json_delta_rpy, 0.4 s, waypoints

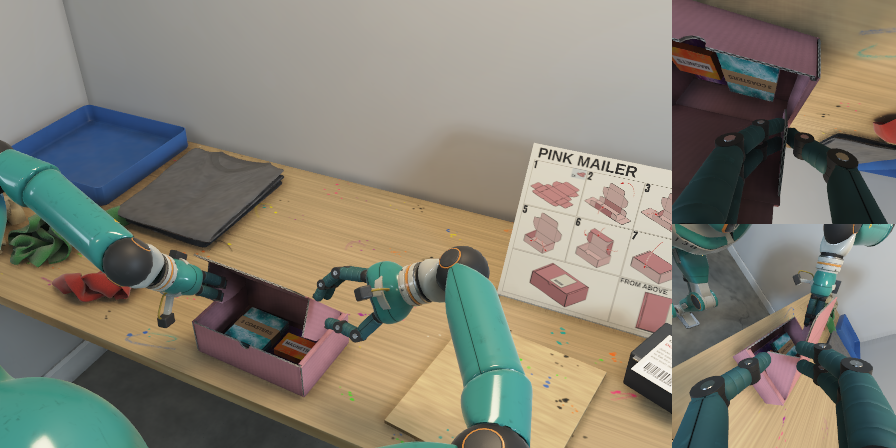R 481 -163 202, -15 84 -52, 47 52 71, 27, tips 0 -23 145, 12 21 147, -12 21 147. L 496 98 124, 68 1 -73, -15 98 -13, 0, tips 0 7 145, 12 -6 146, -12 -7 146. Base. Camera -228 -644 954, 69 45 -57, 52 -85 -4

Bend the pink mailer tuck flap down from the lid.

{"right": {"position": {"x": 1.6, "y": 12.4, "z": 4.3}, "rotation": {"roll": 11.1, "pitch": 8.1, "yaw": 1.1}, "thumb": {"thumb_x": 0.0, "thumb_y": -0.8, "thumb_z": 0.1}, "index": {"index_x": 0.0, "index_y": 0.3, "index_z": 0.2}, "middle": {"middle_x": 0.0, "middle_y": 0.4, "middle_z": 0.0}}, "left": {"position": {"x": 0.6, "y": -0.2, "z": -0.6}, "rotation": {"roll": 0.0, "pitch": 0.0, "yaw": 0.1}, "thumb": {"thumb_x": 0.0, "thumb_y": -27.1, "thumb_z": -17.0}, "index": {"index_x": 0.0, "index_y": 21.1, "index_z": -11.9}, "middle": {"middle_x": 0.0, "middle_y": 20.9, "middle_z": -11.8}}, "base": {"forward": 0.2, "left": 0.0, "turn_left": 0.0}}
